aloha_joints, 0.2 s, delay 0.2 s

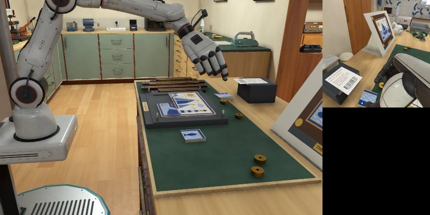R joints -7 19 85 -63 64 101, 785 -38 107, 50 8 -86, 15 -99 -1, 37, tips 21 24 177, 22 102 178, 9 62 105, -15 57 94, -30 56 84. Torso joints 330. Base. Camera 428 -999 346, 12 93 -36, 99 -13 1
[-0.123, 0.333, 1.475, -1.100, 1.122, 1.767, 0.27, 0.021, 0.024, 0.177, 0.022, 0.102, 0.178, 0.009, 0.062, 0.105, -0.015, 0.057, 0.094, -0.030, 0.056, 0.084, 0.330, 0.000, 0.000, 0.000]

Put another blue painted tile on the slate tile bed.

[-0.122, 0.335, 1.491, -1.104, 1.106, 1.787, 0.23, 0.021, 0.029, 0.177, 0.021, 0.101, 0.178, 0.009, 0.062, 0.105, -0.015, 0.058, 0.094, -0.030, 0.056, 0.084, 0.330, 0.000, 0.000, 0.000]
